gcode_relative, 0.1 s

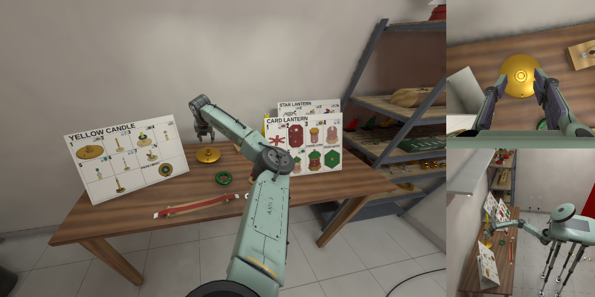R 925 88 910, 42 -1 -91, -2 -100 0, 51. Base. Camera 244 0 1344, 81 0 -59, 0 -100 0

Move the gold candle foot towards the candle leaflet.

G91 G1 X0.6 Y-0.3 Z-0.2 A0.1 B0.1 C-0.2 S60.1
